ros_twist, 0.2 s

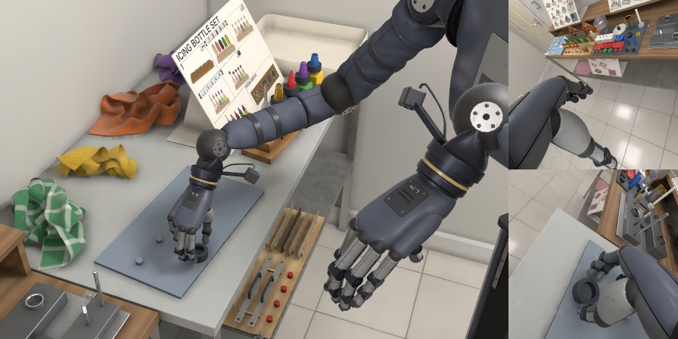R 545 -312 34, 0 0 -100, 82 58 0, 44, tips 15 17 124, 24 76 126, 7 77 125, -10 40 66, -22 39 59. L 498 201 437, 0 0 -100, -100 0 0, 96, tips 15 12 123, 21 -106 124, 4 -106 125, -13 -107 122, -28 -104 102. Camera 856 610 997, -34 -71 -62, -90 44 0

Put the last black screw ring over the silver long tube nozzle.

right_twist: {linear: {x: 0.002, y: -0.001, z: -0.024}, angular: {x: 0.00, y: 0.00, z: 0.00}}
right_gripper: {position: 0.036}
right_thumb: {thumb_x: 0.000, thumb_y: 0.015, thumb_z: 0.000}
right_index: {index_x: 0.000, index_y: -0.019, index_z: 0.000}
right_middle: {middle_x: 0.000, middle_y: -0.015, middle_z: 0.000}
right_ring: {ring_x: 0.000, ring_y: 0.000, ring_z: 0.000}
right_little: {little_x: 0.000, little_y: 0.000, little_z: 0.000}
left_twist: {linear: {x: 0.000, y: 0.000, z: 0.000}, angular: {x: 0.00, y: 0.00, z: 0.00}}
left_gripper: {position: 0.096}
left_thumb: {thumb_x: 0.000, thumb_y: 0.000, thumb_z: 0.000}
left_index: {index_x: 0.000, index_y: 0.000, index_z: 0.000}
left_middle: {middle_x: 0.000, middle_y: 0.000, middle_z: 0.000}
left_ring: {ring_x: 0.000, ring_y: 0.000, ring_z: 0.000}
left_little: {little_x: 0.000, little_y: 0.000, little_z: 0.000}
